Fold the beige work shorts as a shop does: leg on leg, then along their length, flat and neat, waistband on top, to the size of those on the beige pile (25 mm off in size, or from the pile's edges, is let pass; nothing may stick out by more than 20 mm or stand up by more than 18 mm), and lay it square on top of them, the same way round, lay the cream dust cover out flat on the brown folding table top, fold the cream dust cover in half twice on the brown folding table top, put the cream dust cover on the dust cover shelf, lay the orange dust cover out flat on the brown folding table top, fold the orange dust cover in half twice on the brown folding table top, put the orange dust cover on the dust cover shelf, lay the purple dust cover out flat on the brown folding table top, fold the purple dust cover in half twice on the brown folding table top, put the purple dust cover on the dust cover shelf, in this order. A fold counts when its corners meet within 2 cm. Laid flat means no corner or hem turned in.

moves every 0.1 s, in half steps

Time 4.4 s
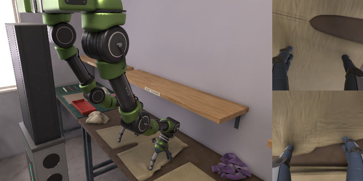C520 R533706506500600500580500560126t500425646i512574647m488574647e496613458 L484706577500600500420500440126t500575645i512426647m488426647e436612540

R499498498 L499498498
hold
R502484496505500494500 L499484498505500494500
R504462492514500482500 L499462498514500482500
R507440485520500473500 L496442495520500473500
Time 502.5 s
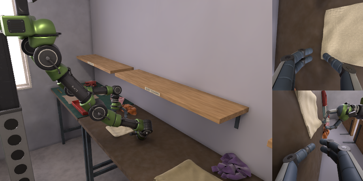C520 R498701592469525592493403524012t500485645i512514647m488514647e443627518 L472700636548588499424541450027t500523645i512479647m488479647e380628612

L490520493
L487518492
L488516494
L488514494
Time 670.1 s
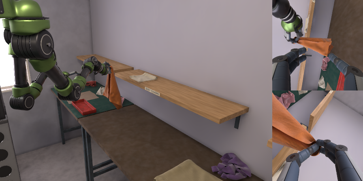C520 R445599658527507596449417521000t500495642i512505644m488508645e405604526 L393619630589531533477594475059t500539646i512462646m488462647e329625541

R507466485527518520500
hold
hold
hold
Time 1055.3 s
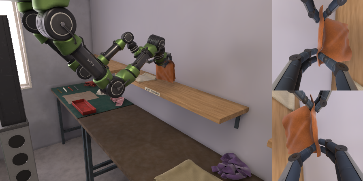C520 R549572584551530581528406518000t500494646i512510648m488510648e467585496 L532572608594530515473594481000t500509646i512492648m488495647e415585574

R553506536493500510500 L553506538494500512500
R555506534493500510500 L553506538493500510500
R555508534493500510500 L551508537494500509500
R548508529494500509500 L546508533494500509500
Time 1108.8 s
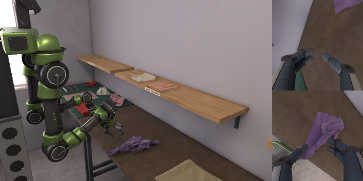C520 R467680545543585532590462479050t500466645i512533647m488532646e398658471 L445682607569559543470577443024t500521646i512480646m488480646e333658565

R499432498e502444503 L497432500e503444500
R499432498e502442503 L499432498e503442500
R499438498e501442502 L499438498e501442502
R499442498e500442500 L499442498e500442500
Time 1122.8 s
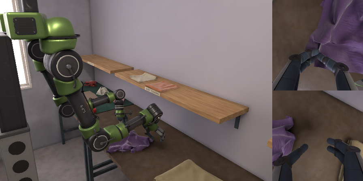C520 R530682533541589522581476447050t500466645i512533647m488532646e450637462 L477687584523594526479531407000t500506644i512495645m488492645e389638549

L450466529512484496500t500497499
L447470533509486496500i500502499
L447472533509486496500
L447472533509486496500
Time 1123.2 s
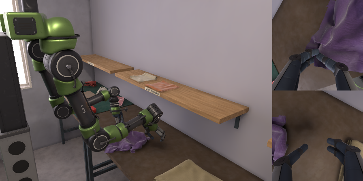C520 R530682533541589522581476447050t500466645i512533647m488532646e450637462 L469682589524591533487537408000t500505644i512496645m488492645e383640547

L447474533510484497500
L447472533510484497500
L449474532510486497500
L463480524508490497500
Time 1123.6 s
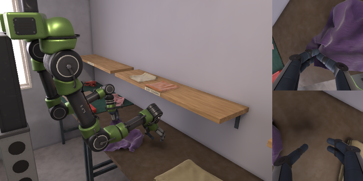C520 R530682533541589522581476447050t500466645i512533647m488532646e450637462 L461678595522589540495542409000t500505644i512496645m488492645e377641545

L478488514
hold
R499498498
hold
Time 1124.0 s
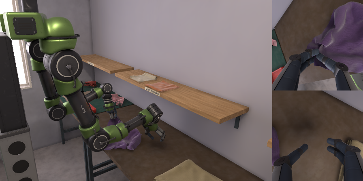C520 R530682533541589522581476447050t500466645i512533647m488532646e450637463 L459677597522588542498544410000t500505644i512496645m488492645e376641544

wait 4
L500500497
hold
hold
L499498498
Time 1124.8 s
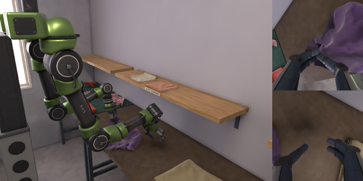C520 R530682533541589522581476447050t500466645i512533647m488532646e450637462 L459677597522588542498544410000t500505644i512496645m488492645e376641544

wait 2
R497494500 L497494500
R499484498e501486502 L497484500e501486502
R499470498e501470502 L497470500e501470502
R499452498e501454502 L499452498e503454500
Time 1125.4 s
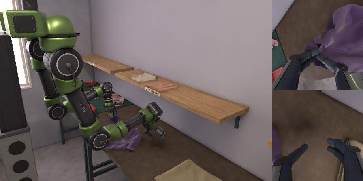C520 R530679533541589522581476447050t500466645i512533647m488532646e450636462 L459674597522588542498544410000t500505644i512496645m488492645e376639544

R497436500e502446503 L499436498e504446502
R497432500e502442503 L499432498e504444502
R497434500e502442503 L499434498e504442502
R499438498e504442502 L499438498e504442502
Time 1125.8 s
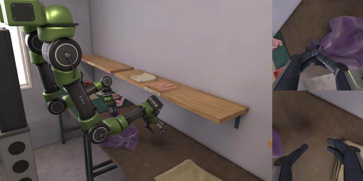C520 R529669533541589522581476447050t500466645i512533647m488532646e450627463 L459664597522588542498544410000t500505644i512496645m488492645e376631545

R499440498e501442502 L499440498e503442500
R499442498e501442502 L499442498e501442502
R499442498e501442502 L497444500e501442502
R499442498e501442502 L497444500e501442502
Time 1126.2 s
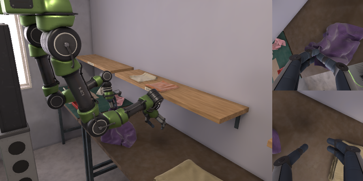C520 R530660533541589522581476447050t500466645i512533647m488532646e450618463 L459655597522588542498544410000t500505644i512496645m488492645e376622545

R499442498e501442502 L497442500e501442502
R499446498e501442502 L499446498e500442500
R497458500e500446500 L499458498e500446500
hold
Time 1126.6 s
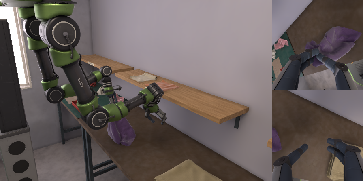C520 R530652533541589522581476447050t500466645i512533647m488532646e450609463 L459647597522588542498544410000t500505644i512496645m488492645e376613545

hold
hold
hold
hold
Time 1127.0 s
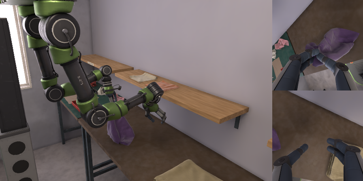C520 R529652533541589522581476447050t500466645i512533647m488532646e450607462 L459647597522588542498544410000t500505644i512496645m488492645e376611544

L505470489513504498500
R499498498 L513444481528510497500
L518424474538514497500
L520416470543516498500
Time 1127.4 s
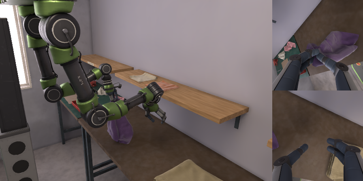C520 R529652533541589522581476447050t500466645i512533647m488532646e450607462 L461639594525581553494556417000t500505644i512496645m488492645e375611543

L520414470545516497500
L522412469545516497500
L520412470545516497500
R496498498 L519412472544516496500
